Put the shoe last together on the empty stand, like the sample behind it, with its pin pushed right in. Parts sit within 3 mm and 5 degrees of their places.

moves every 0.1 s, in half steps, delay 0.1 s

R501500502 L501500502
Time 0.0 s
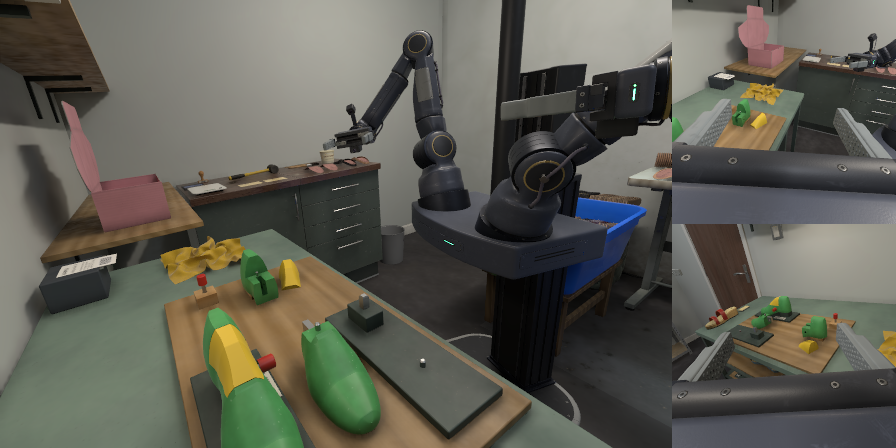C518 R501514486466507406407510534110e570450545 L557500364424507565565502576110e653473382

B502496505
B508486516
B517473532
B526462547
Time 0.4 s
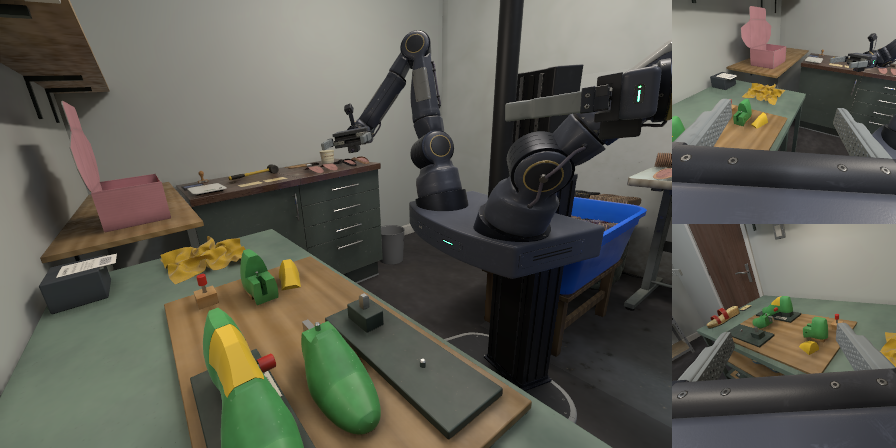C518 R497514486470507405405509530110e563450548 L559500366421506561562502579110e652473388

B532454557
L496498500 B534451561
B533451561
B529457554
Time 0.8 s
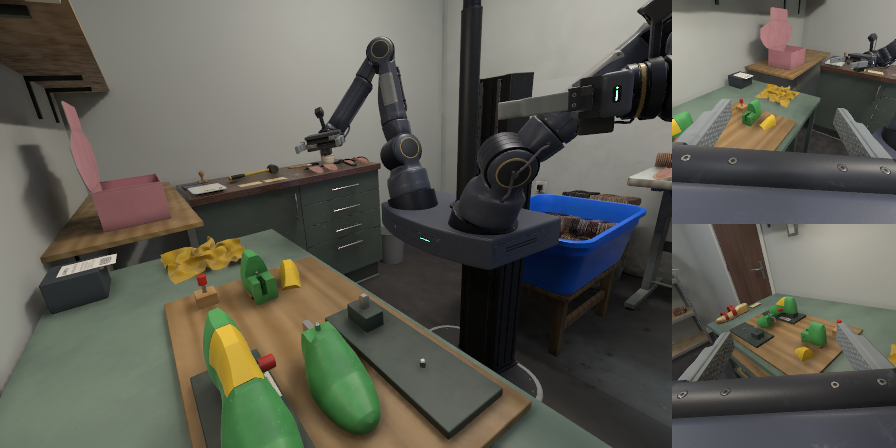C518 R477514483487507401401510514110e532450554 L557499375412507547548502588110e647473412

B523465544
B515477528
B507489513
hold
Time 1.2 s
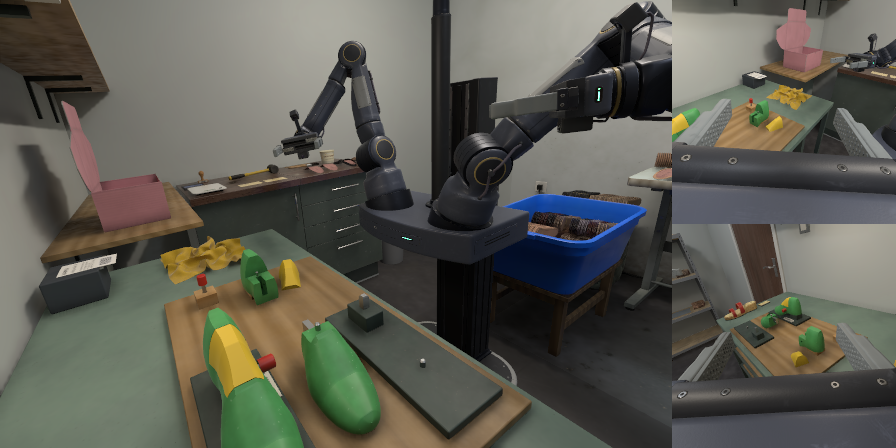C518 R466514480496507400401510505110e516450556 L556499380408507539539502592110e643473424

hold
hold
hold
hold
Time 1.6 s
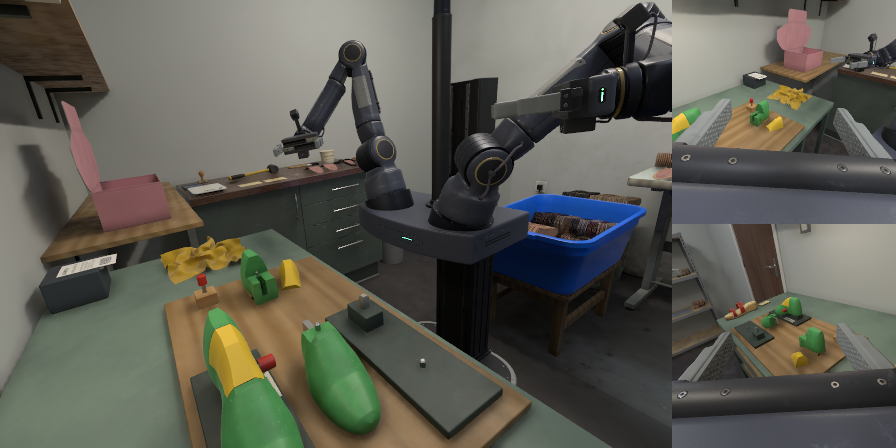C518 R467514480496507400401510505110e516450556 L557500379408507539540502592110e643473424

hold
L498500501499500498500
L490498503494502492500
L481498502489504483500
L470498503483506475500
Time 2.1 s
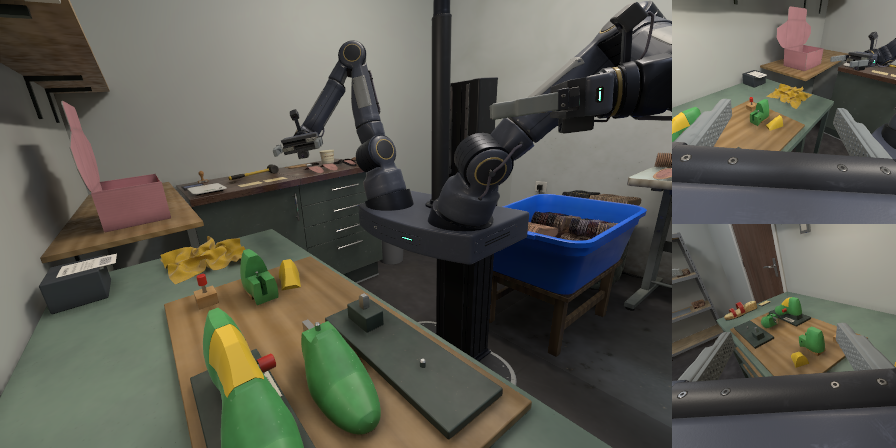C518 R467514480496507400401510505110e516450556 L556499380409511540541503591110e640470424

L466498503482506471500
L463498502478506468500
L461500503478508468500
L461502501477508467500
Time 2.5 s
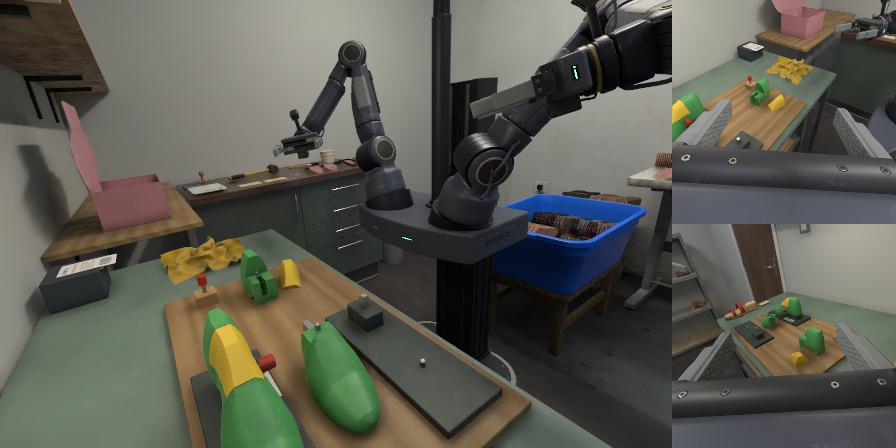C518 R467514480496507400401510505110e516450556 L549499380416536541546507589110e630462425

L458502500480506468500
L455504499478508468500
L453506500478508468500
L451510499478508468500
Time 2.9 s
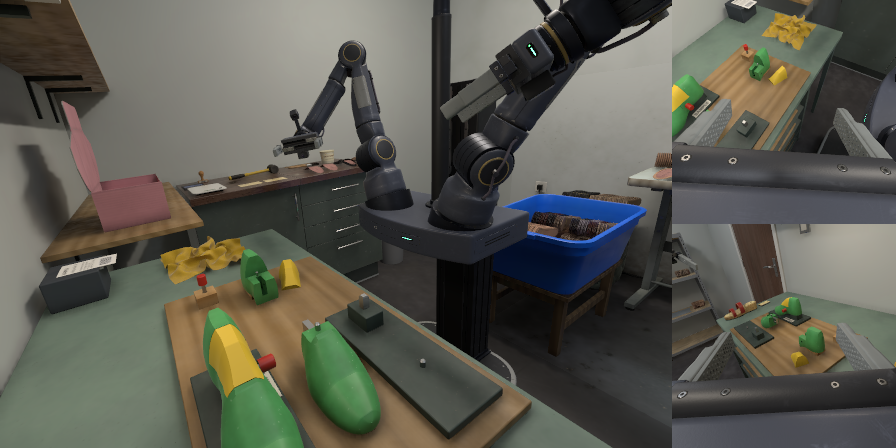C518 R467514480496507400401510505110e516450556 L540500380429559538553509585110e620456424

L446512499478508468500
L442516499478510468500
L437520499478512468500
L433524499478512468500
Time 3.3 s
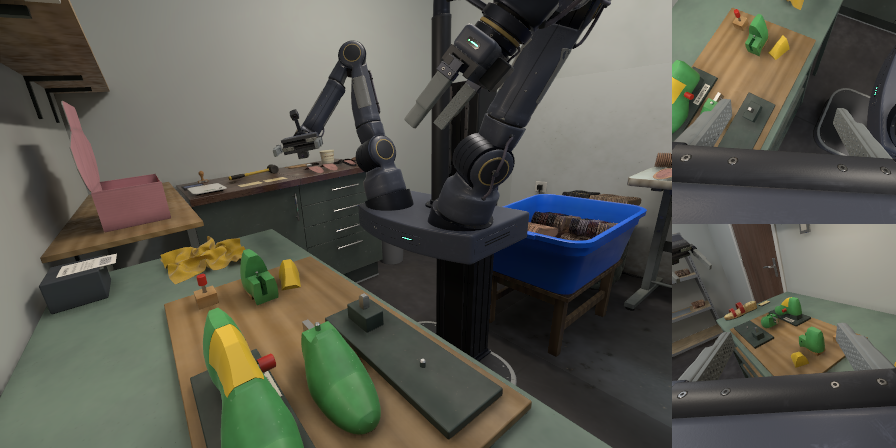C518 R467514480496507400401510505110e516450556 L528503380447579531560509579110e606451422

L428530502478514468500
L419536503479514470500
L411544505480516472500
L409550509482518476500
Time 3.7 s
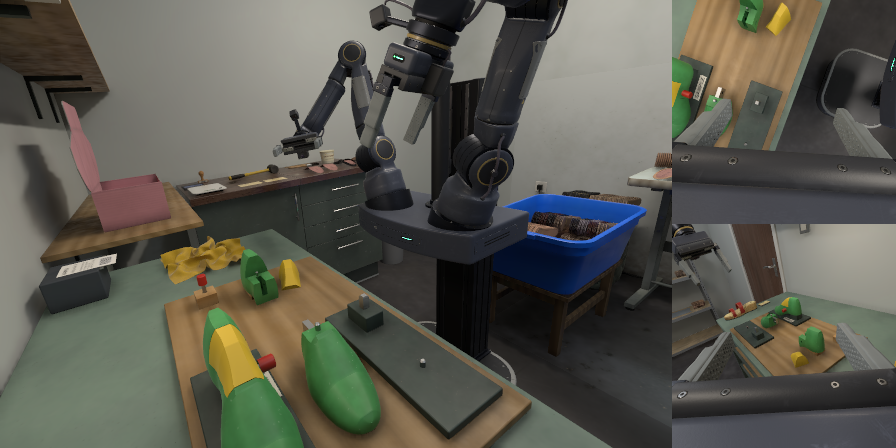C518 R467514480495507400401510505110e516450556 L513510380469592522569506572110e584448420

L410554510483518479500e377506508
L409558515486516485500
L411560519489514487500
L413564522494514492500
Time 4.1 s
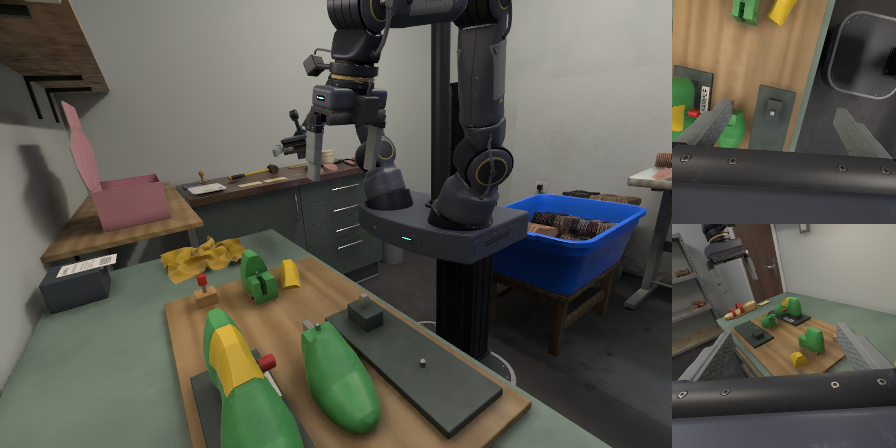C518 R467514480496507400401510505110e516449556 L493522382485598514578503562110e560451422

L416564523496514495489
L414566528499512498500
L415568530502510499471
L416568534506508504500
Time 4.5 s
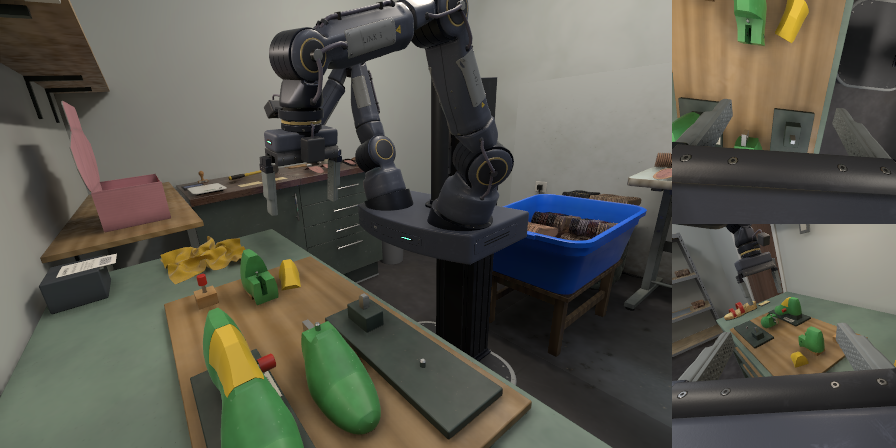C518 R467514480496507400401510505110e516449556 L473537389491599514584500554087e542459422

L419568535510506506487
L419568535514502511500
L424564532517498512500
L437550526514496511500
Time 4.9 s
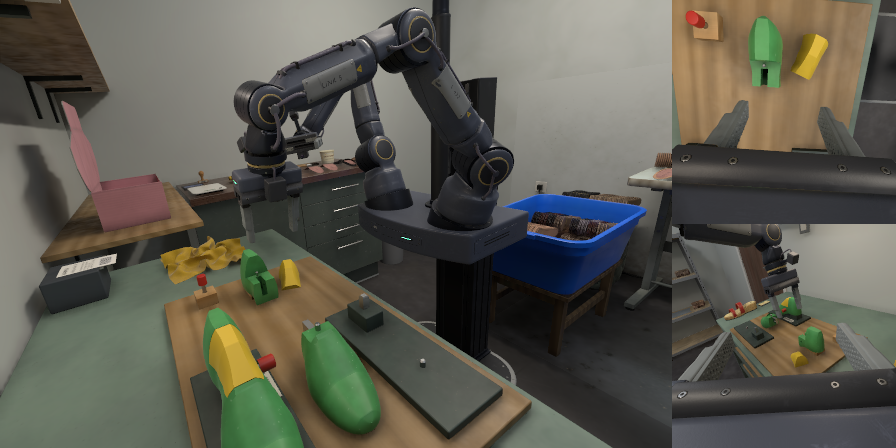C518 R467514480496507400401510505110e516449556 L458550395487597521586500551074e529469419

L454536520511496508500
L478516510507498505500
hold
hold
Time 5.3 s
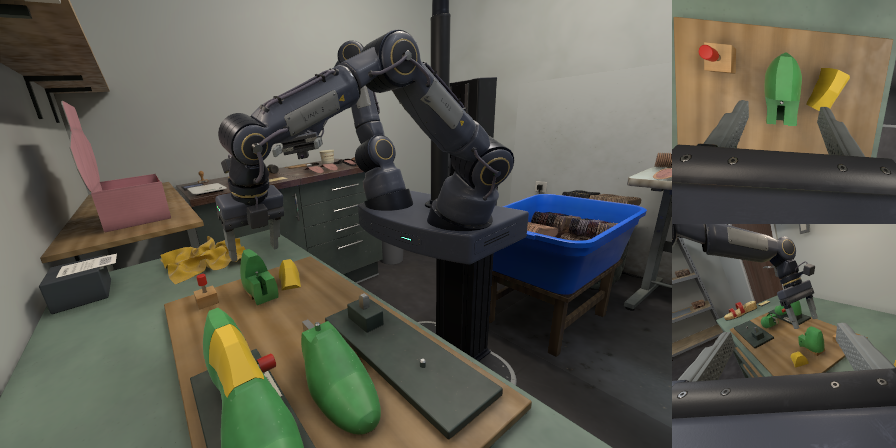C518 R467514480496507400401510505110e516449556 L450557399483594528585500553074e525474417

hold
L502498499
hold
L499508503500500500504
L495528507
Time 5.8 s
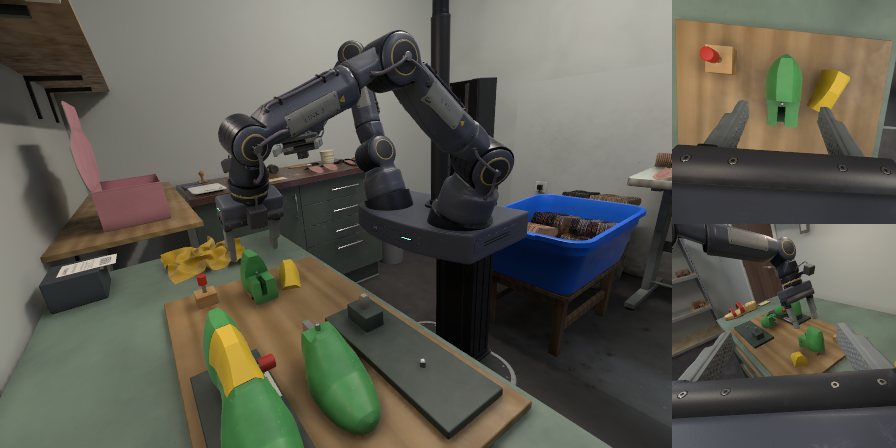C518 R467514480496507400401510505110e516449556 L450557399482594528585500553074e525474417

L491550513500500500506
L488562517
L489564519
L491560518
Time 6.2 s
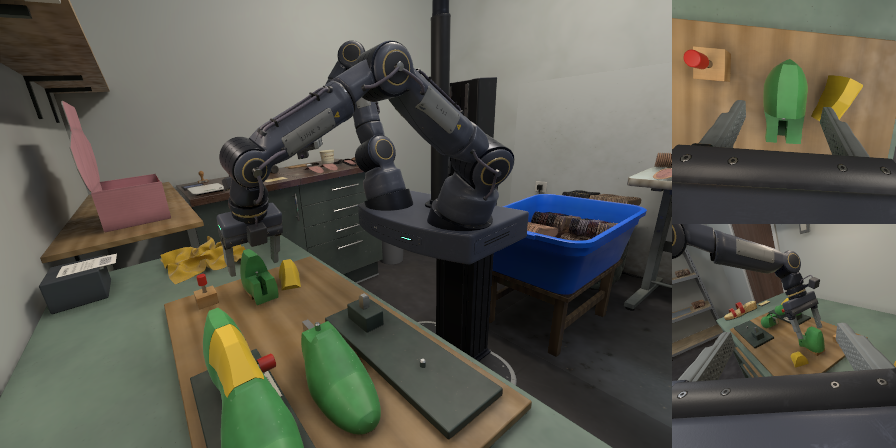C518 R467514480496507400401510505110e516449556 L447569402483594528585500553080e521479417

L494548516501500502483
L495534513
L498520505
L499508503
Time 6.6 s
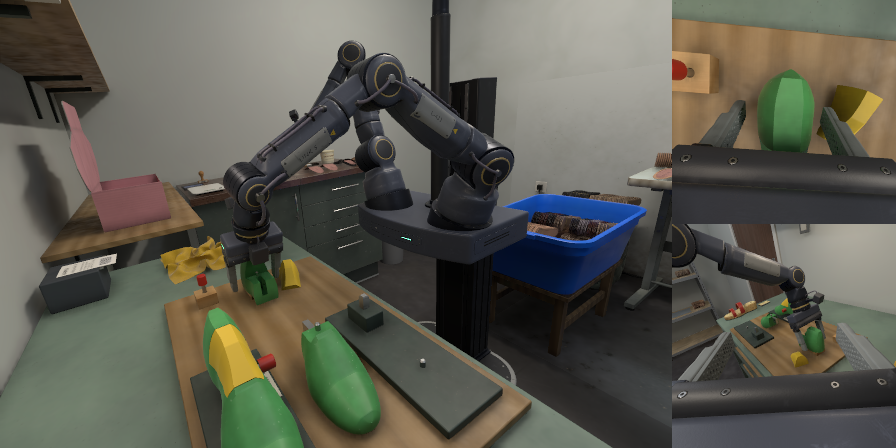C518 R467514480496507400401510505110e516449556 L446577404482594529585500553063e518483417

hold
hold
L503498501500500500479
hold
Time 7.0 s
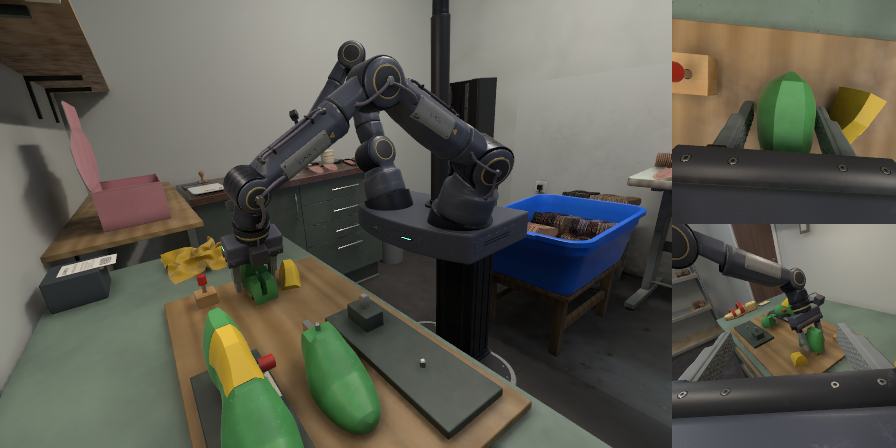C518 R467514480496507400401510505110e516449556 L446577404482594529585500553053e518483417

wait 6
L504498500
L504496500
hold
hold
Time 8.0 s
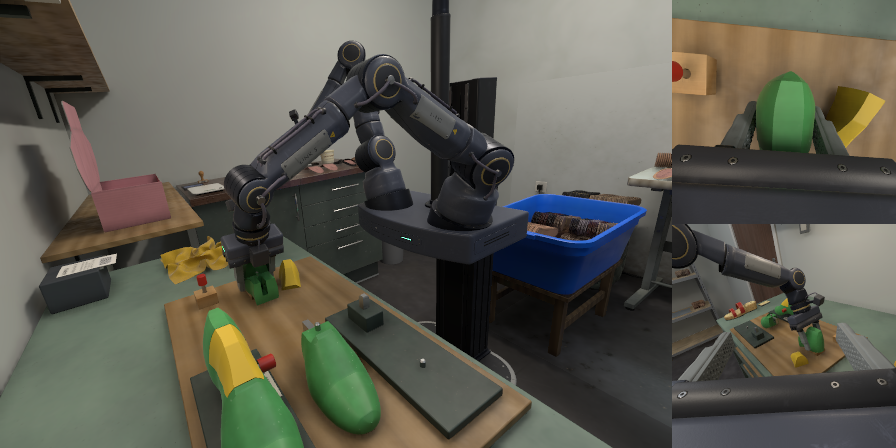C518 R467514480496507400401510505110e516449556 L446577404482594529585500553053e518483417

hold
L504470498
L511442495
L531422481
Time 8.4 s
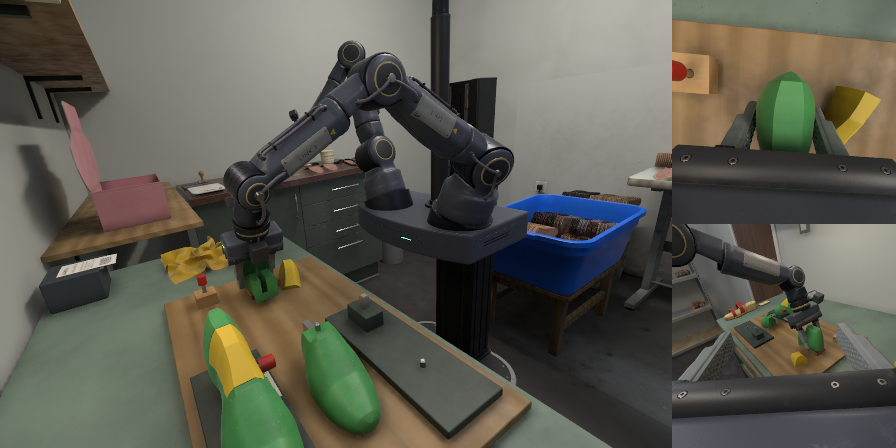C518 R467514480496507400401510505110e516449556 L447570404482594529585500553053e520480418

L555420467
L575436453
L587456445
L595476439
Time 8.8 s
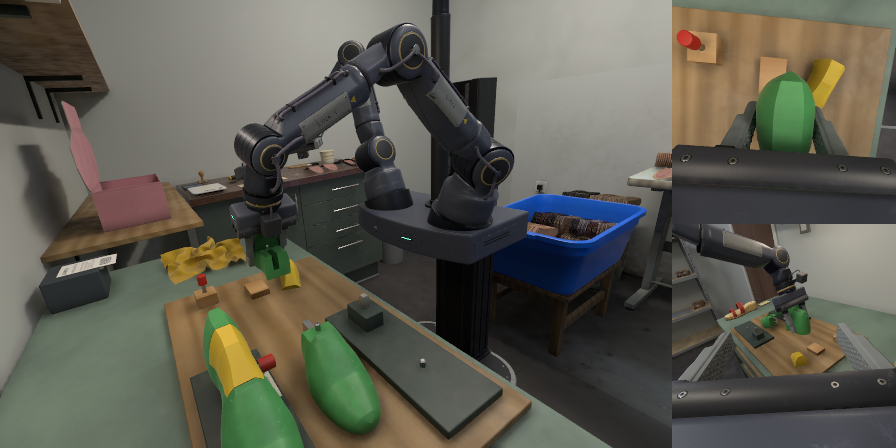C518 R467514480496507400401510505110e516449556 L460559395482594529585500553053e531470415

L597484435
L597494438
L595498439e543484479
L598502437
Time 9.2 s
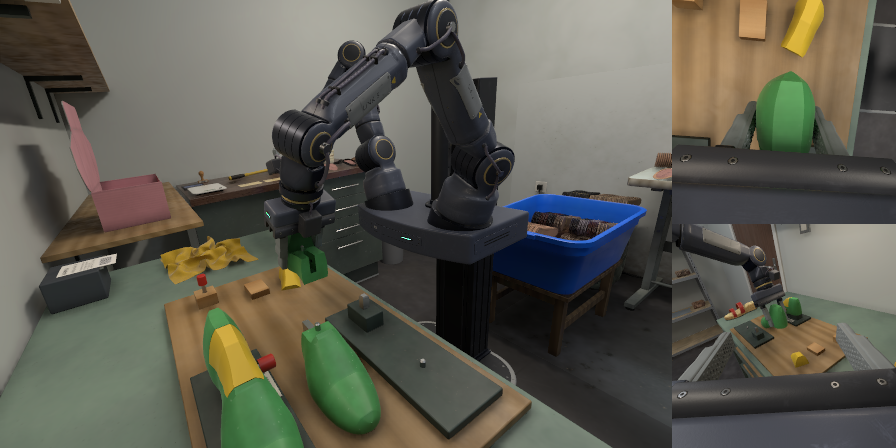C518 R467514480496507400401510505110e516450556 L479558382482594529585500553053e542464409

L593504439
L591508440
L585514446
L564518458
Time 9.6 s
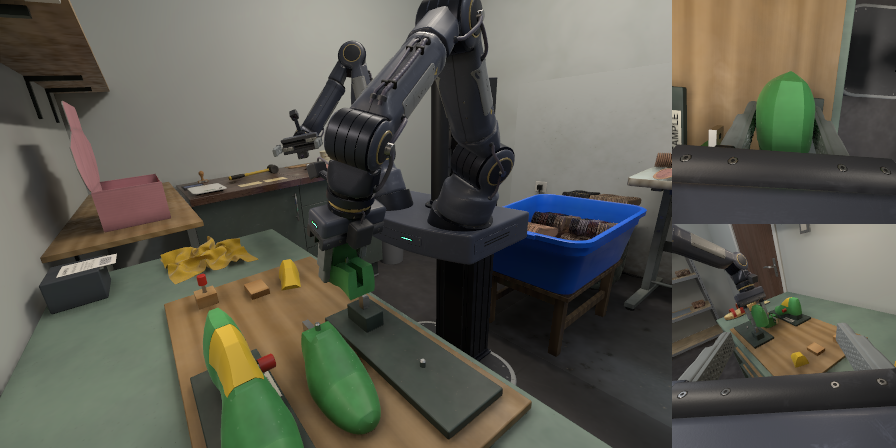C518 R467514480496507400401510505110e516450556 L497560370482594529585500553053e550463404

L542522473
L519514489
hold
hold
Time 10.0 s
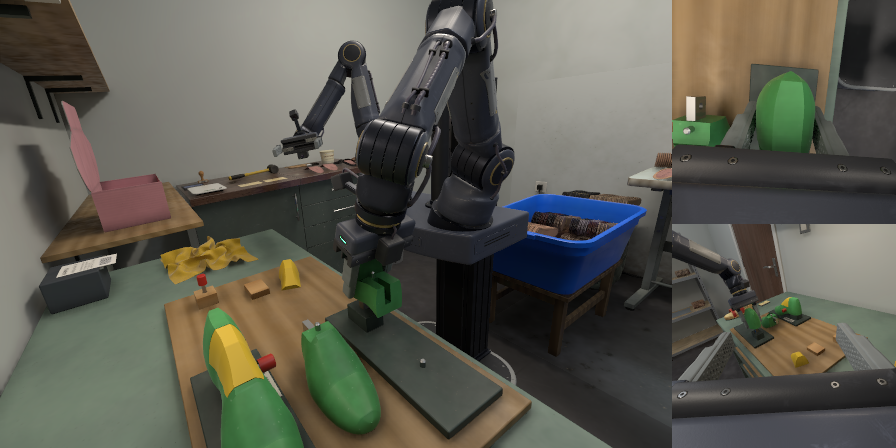C518 R467514480496507400401510505110e516450556 L503563366482594529585500553053e552464401

hold
hold
hold
L499498503
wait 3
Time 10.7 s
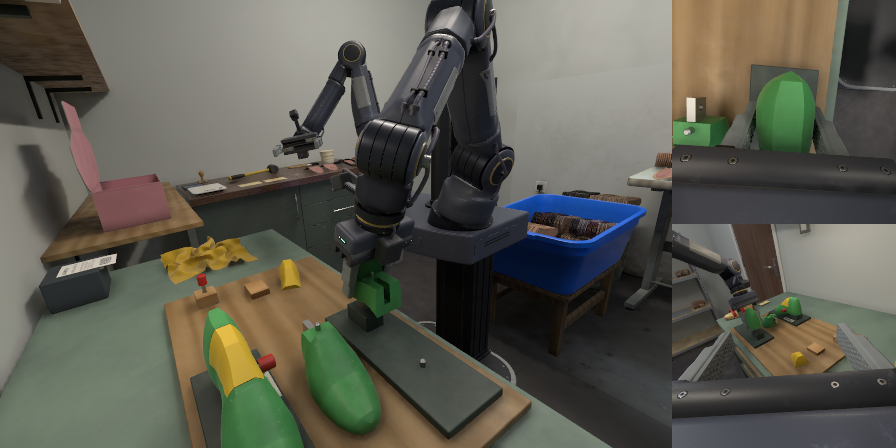C518 R467514480496507400401510505110e516450556 L502563366482594529585500553053e551464402

hold
L503502501499500498500
L502506499
L502508499
L503508501498500501500
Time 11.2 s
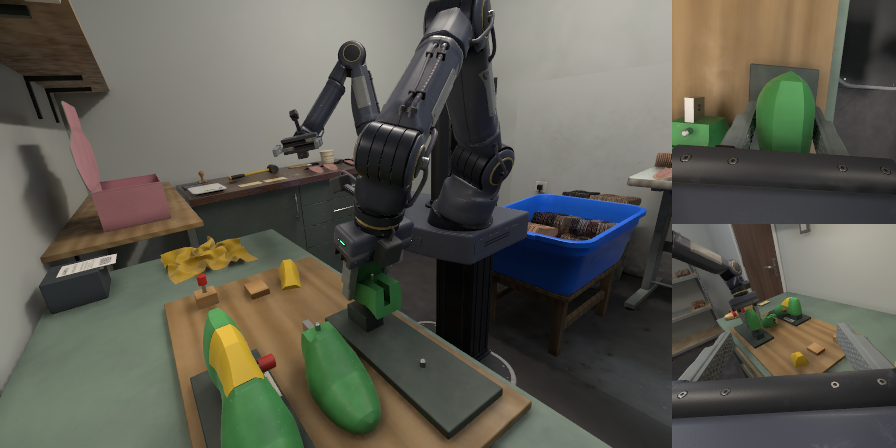C518 R467514480496507400401510505110e516450556 L502564366483594528585499553053e551464401

L501508502
L501508502
L501510502
L503510501
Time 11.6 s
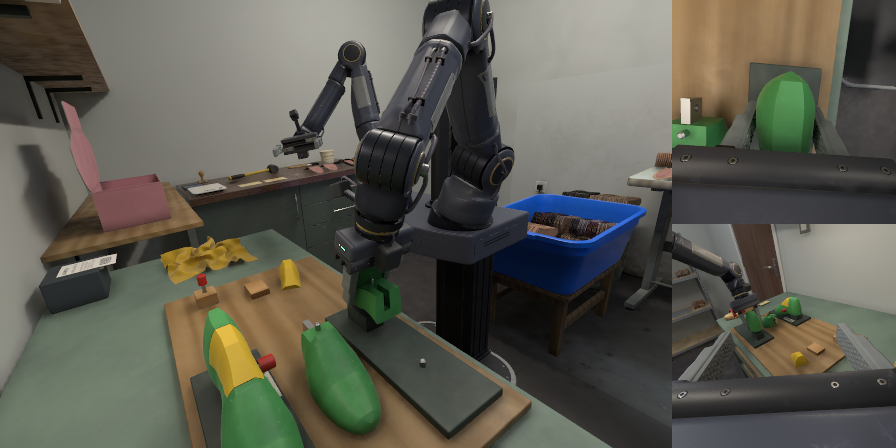C518 R467514480496507400401510505110e516450556 L502567366483595528585500553053e550465401

L503508501
L503508501
L503508501
L500508500
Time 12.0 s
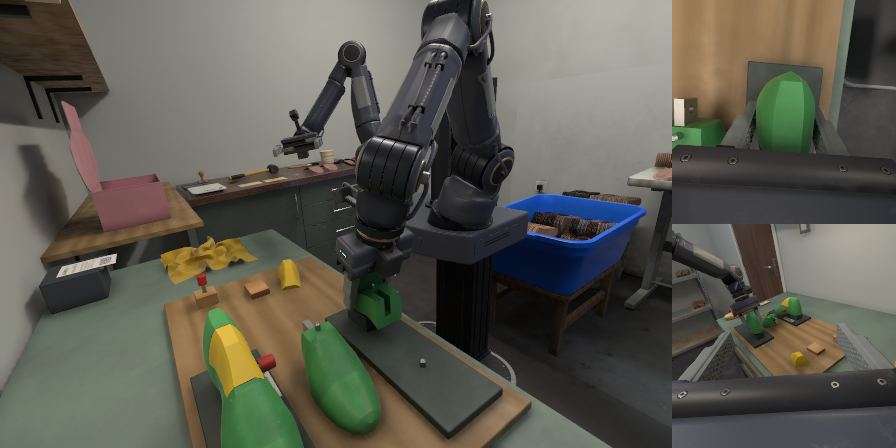C518 R467514480496507400401510505110e516450556 L502569366483595528585500553053e549466400

L501508502
L501508502
L503504501
hold
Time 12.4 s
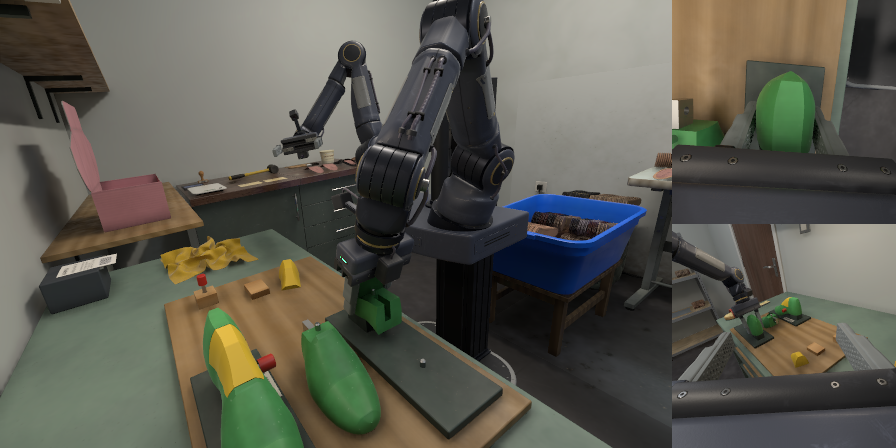C518 R467514480496507400401510505110e516450556 L502571366483594528585500553053e549467400

hold
L503500501500500500523
hold
hold
hold
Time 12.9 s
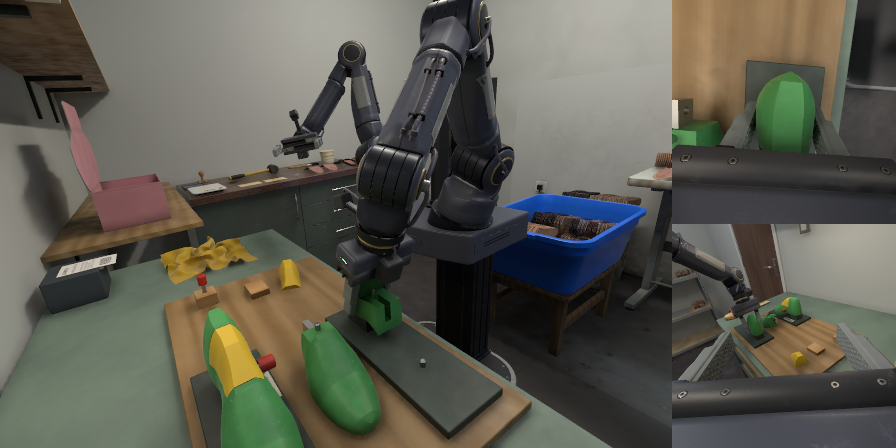C518 R467514480496507400401510505110e516450556 L503571366483594528585500553067e549467399

hold
hold
L500498500
hold
hold
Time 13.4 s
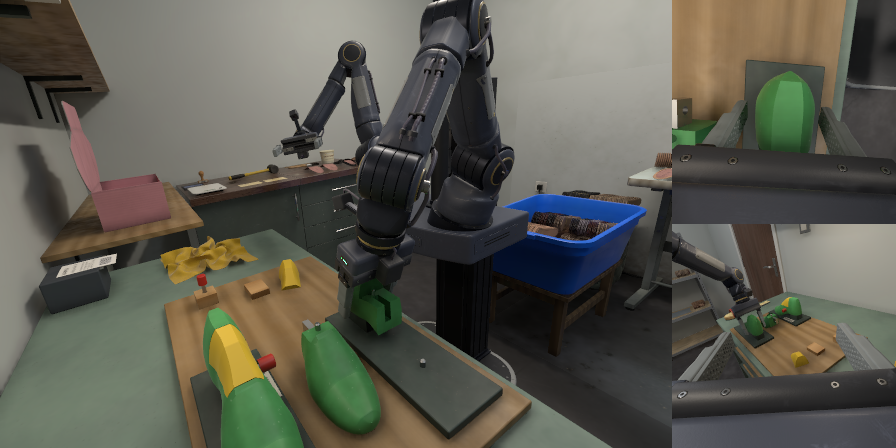C518 R467514480496507400401510505110e516450556 L502571366483594528585500553076e549467399

hold
L505472493
L512442483
L515414471
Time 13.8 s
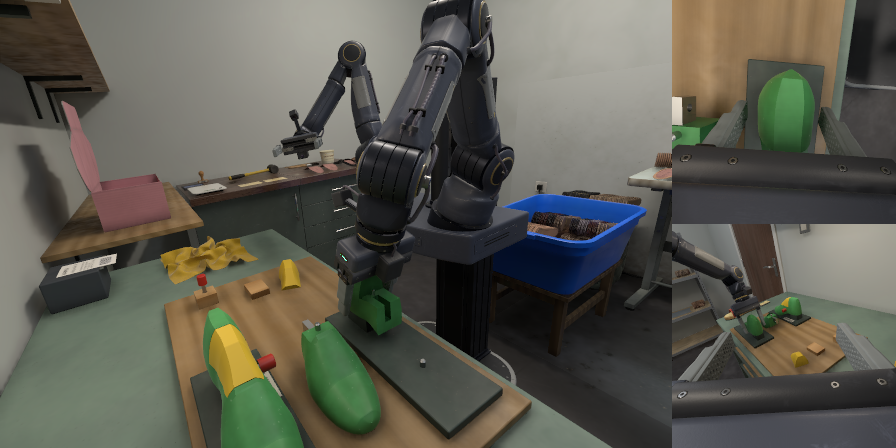C518 R467514480496507400401510505110e516450556 L503566364483594528585500553076e551465400

L513404458500500500503
L503412443
L492432428500500500506
L475476421
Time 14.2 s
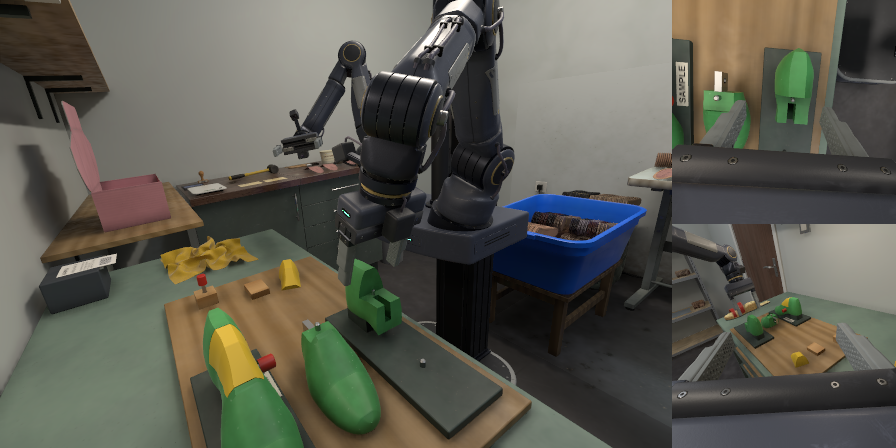C518 R467514480496507400401510505110e516450556 L504548353483595528585500553082e553465399

L462516416501500502504
L455548420
L454560429
L463560451
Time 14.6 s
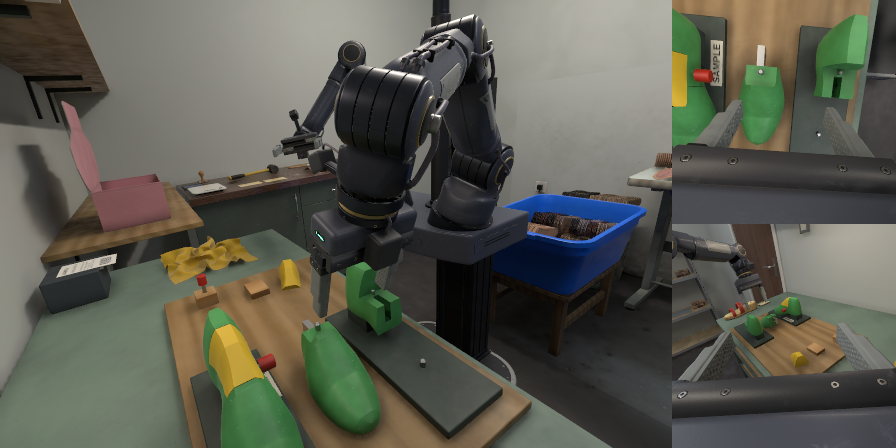C518 R467514480496507400401510505110e516450556 L495555337483594528585500553086e543483387

L475550476
L488528494
L496510500
hold
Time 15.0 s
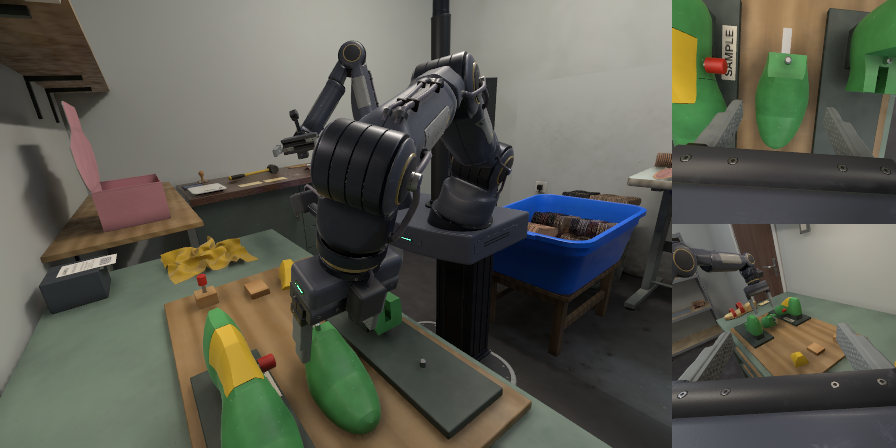C518 R467514480496507400401510505110e516450556 L492562334482594528585500553086e541490383

hold
L495524509501502502500
L490550516
L488566521
L488562521500500500500
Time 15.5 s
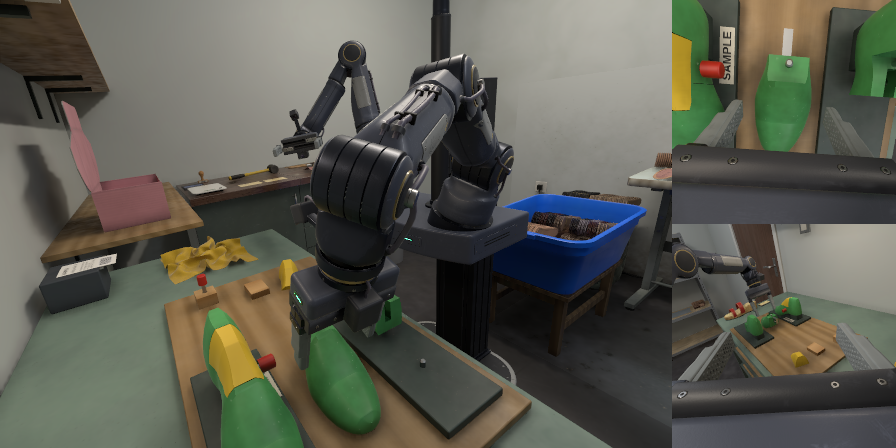C518 R467514480496507400401510505110e516450556 L490569335482594529585501552086e539492383

L489550519
L493536512
L496516506
L502506504
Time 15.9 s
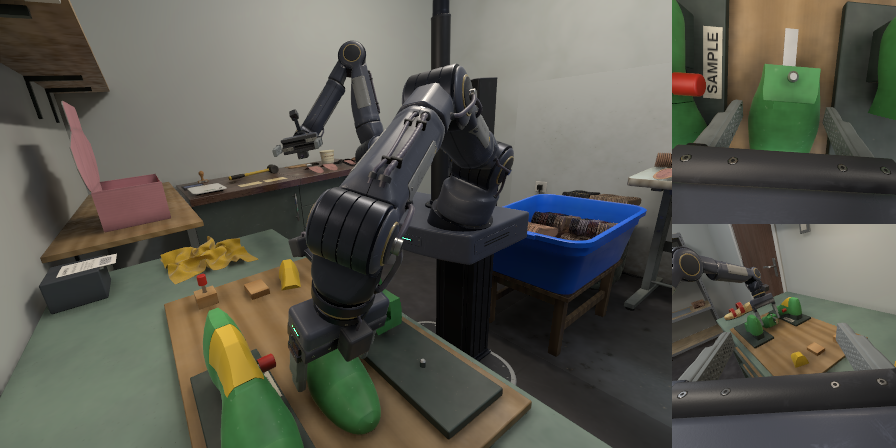C518 R467514480496507400401510505110e516450556 L488578338482594529585500552086e537494383

hold
L503498501500500500481
hold
hold
hold
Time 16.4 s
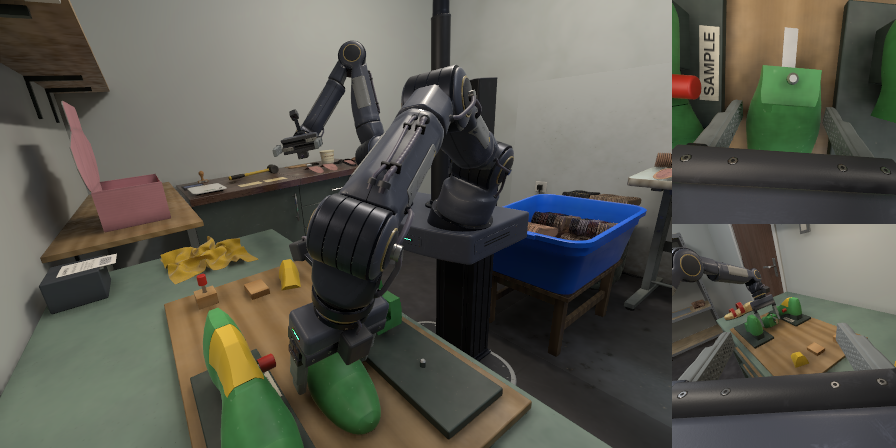C518 R467514480496507400401510505110e516450556 L488578338482594529585500552085e537494383

hold
hold
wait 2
L504470503
L508440503
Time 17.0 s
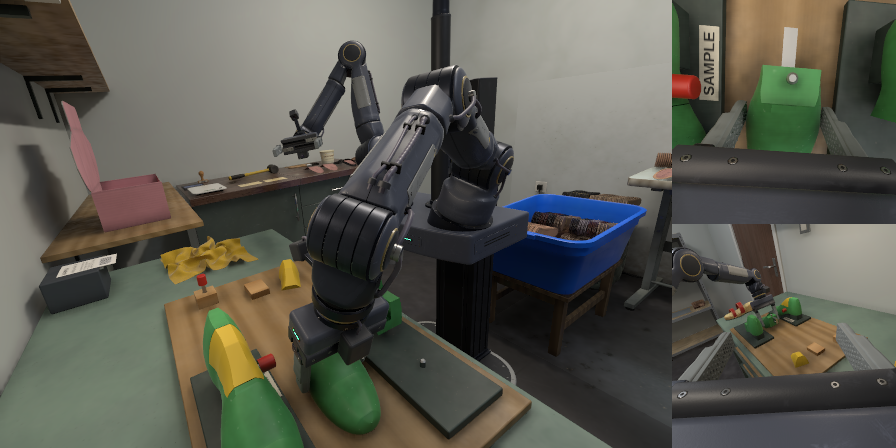C518 R467514479496507400401510505110e516450556 L488577339482594529585500552078e538494383

L525410506497500504500
L547402510497500504500
L570404515496500506500e551412536
L582422518495500504500
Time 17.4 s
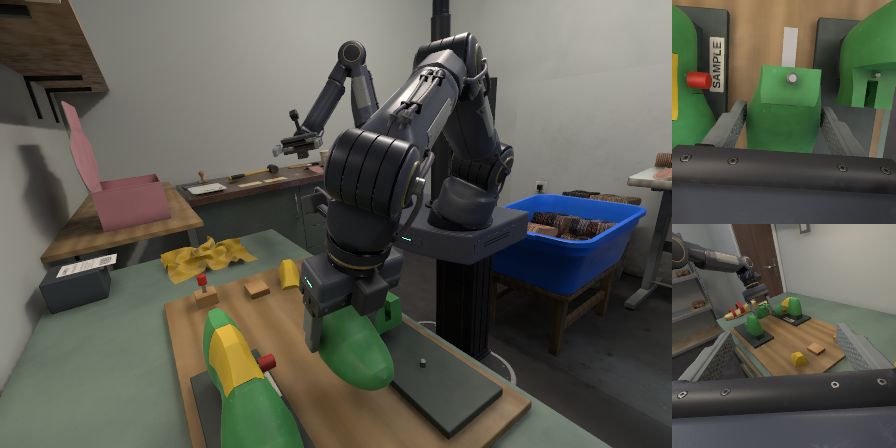C518 R467514480496507400401510505110e516450556 L499557341479594527585504552078e545479389

L586452521495500504500
L582480518495500504500
L564522513497500504500
L545552510499500503500
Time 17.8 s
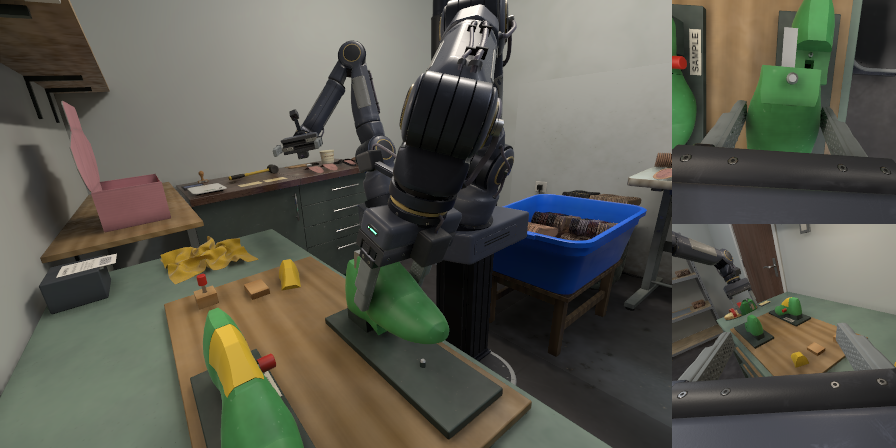C518 R467514480496507400401510505110e516450556 L512555343476594524585508552078e556467394

L523564507
L511552504
L504530503
hold
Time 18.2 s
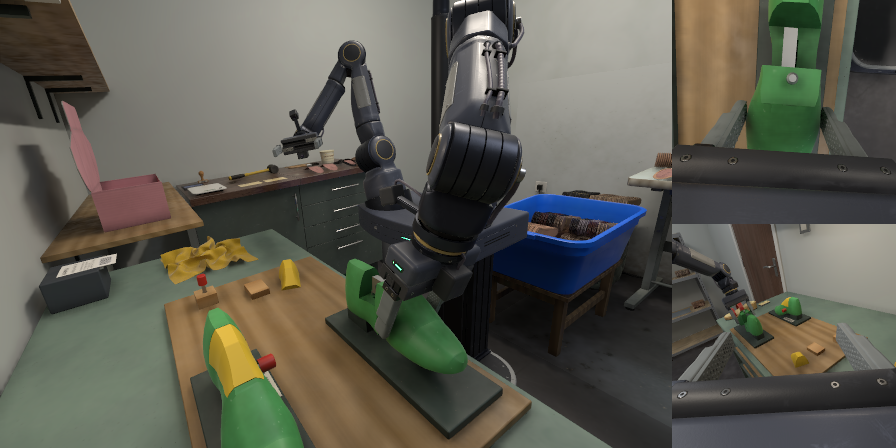C518 R467514479496507400401510505110e516450556 L515567344476594525585508552078e556470391

hold
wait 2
L501500502498498501500
L503504501499498503500
L503506501
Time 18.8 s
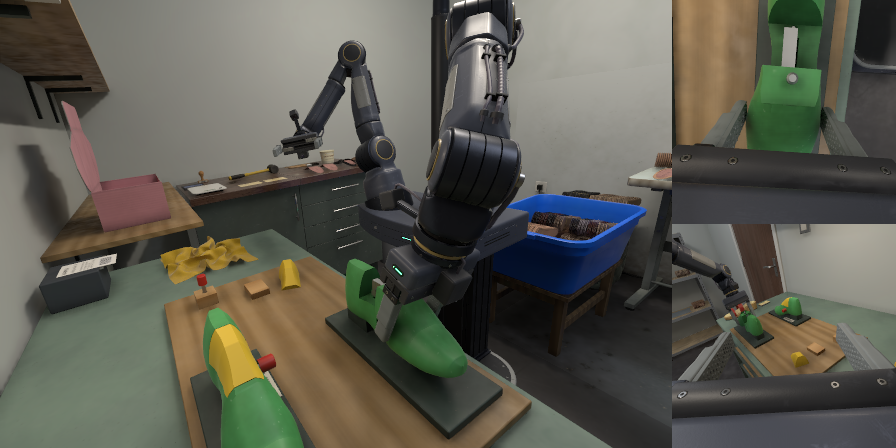C518 R467514480496507400401510505110e516450556 L515567344475594524584509553078e556470391

L504504503
L504502505
L506500504
L505502502501500497500
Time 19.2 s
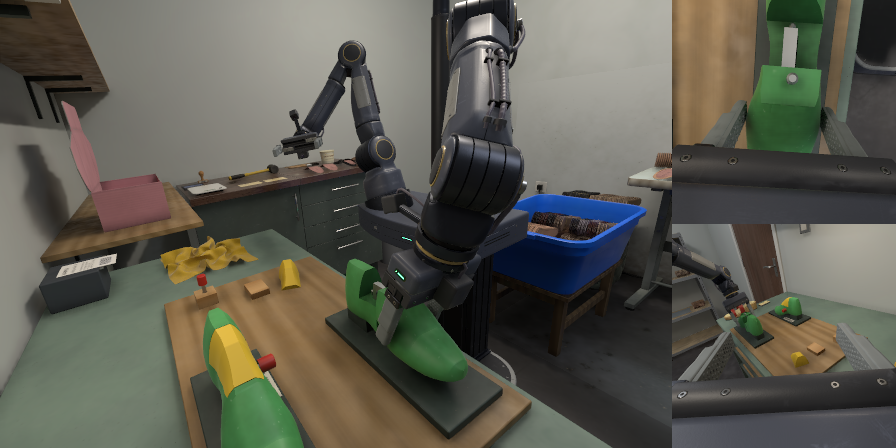C518 R467514480496507400401510505110e516450556 L516568344474593524584510553078e556470391

L504504503502500495500
L501504502503500492500
L501504502504500494500
L502506504504500494500
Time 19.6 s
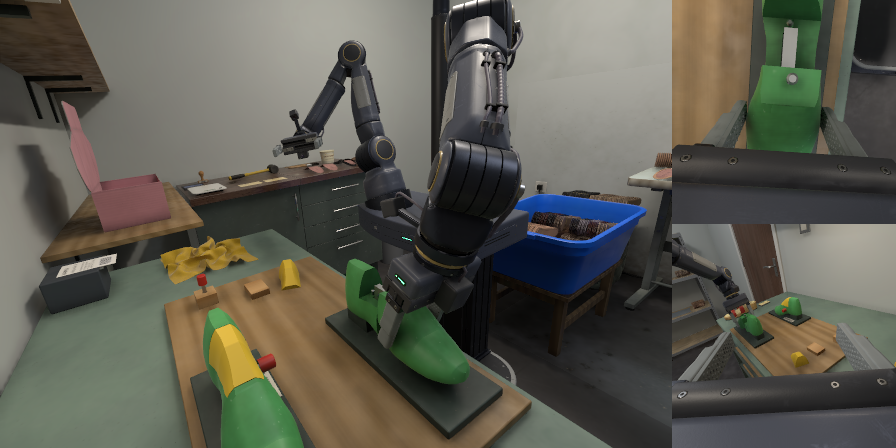C518 R467514480496507400401510505110e516450556 L516570344478594526585505553078e554472390

L500508504
L500508504503502496500
L499508503
L501508502
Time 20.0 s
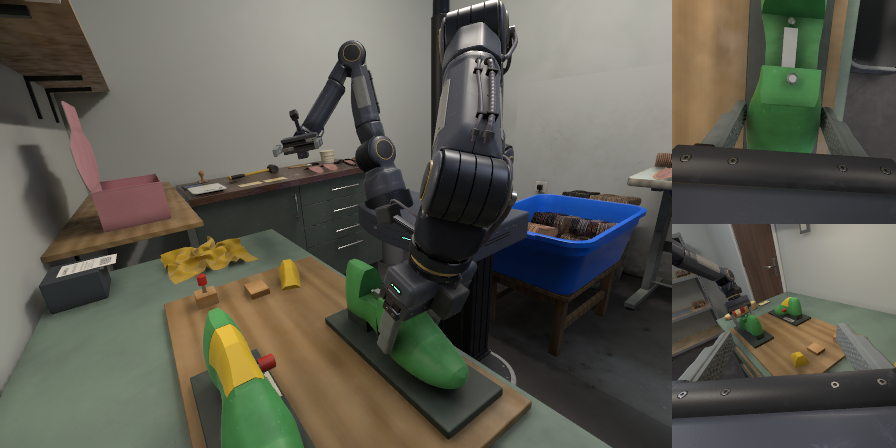C518 R467514480496507400401510505110e516450556 L516572345481594528585501552078e552474389

L501508502
L503508501
L501508502
L501506502
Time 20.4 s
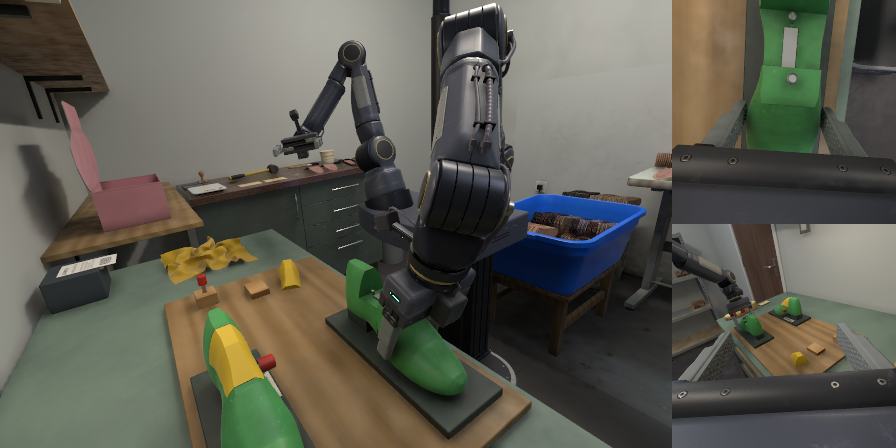C518 R467514480496507400401510505110e516450556 L516574345481594528585501552078e552475388

L501506502
hold
hold
L501502502500500500524
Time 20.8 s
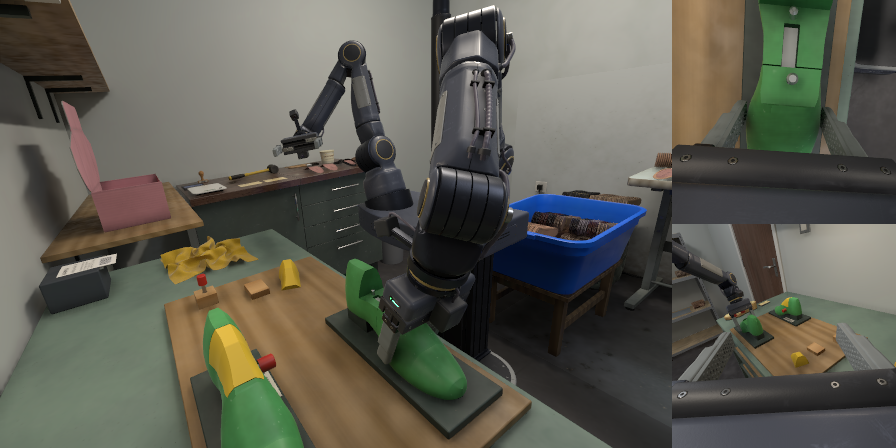C518 R467514480496507400401510505110e516450556 L516575345481594528585501552078e551476388

hold
hold
hold
hold
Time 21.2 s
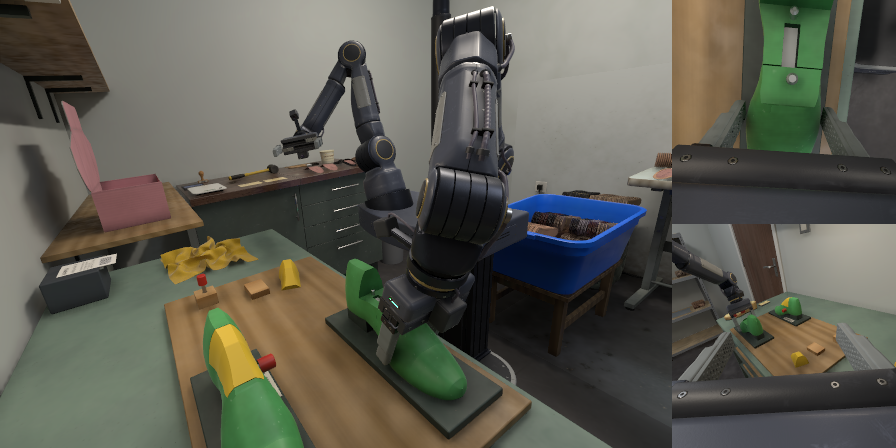C518 R467514480496507400401510505110e516450556 L516576345482594529585501552095e551476388

hold
hold
hold
L498480505497502499500
L492460515492504497496
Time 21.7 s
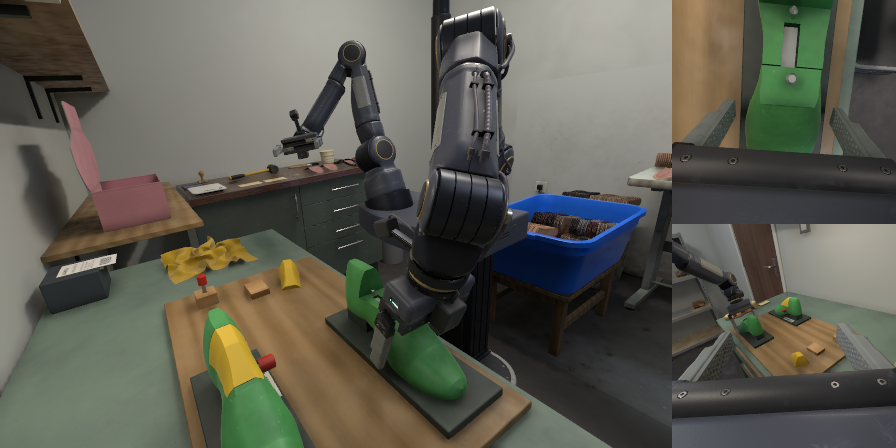C518 R467514480496507400401510505110e516450556 L516576345482594528585501552102e551475388

L473452540487506495500
L454456567483508493492
L444466582482510491500
L438472588482512491488
